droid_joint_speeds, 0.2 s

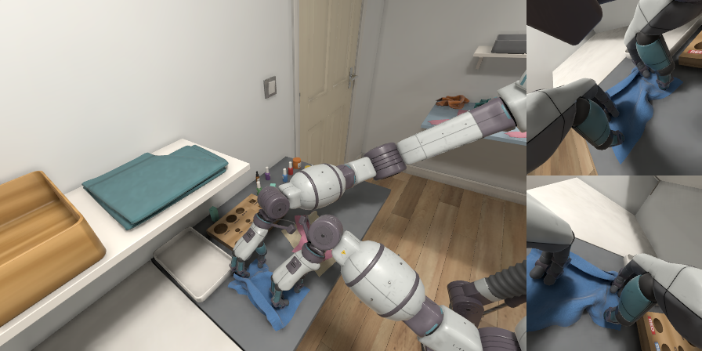R joints 75 6 -56 60 49 -54 -7, 864 141 23, 1 2 -100, 68 73 2, 36, tips 21 25 155, 30 81 154, 6 81 154. L joints 42 12 -22 101 -15 -99 61, 724 199 22, -1 -1 -100, -69 -72 1, 33, tips 21 -29 154, 30 -83 155, 6 -81 154. Torso joints 483. Base. Camera 624 604 755, 27 -78 -57, -96 -27 -9

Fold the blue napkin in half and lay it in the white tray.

[0.04, -0.06, 0.00, -0.10, 0.01, 0.00, -0.03, 0.70, 0.000, 0.017, -0.002, 0.000, 0.022, 0.000, 0.000, 0.021, 0.000, 0.01, 0.00, 0.00, -0.01, 0.00, 0.00, 0.00, 0.70, 0.000, -0.001, -0.002, 0.001, -0.018, 0.000, 0.000, -0.022, 0.000, 0.001, 0.000, 0.000, 0.00]
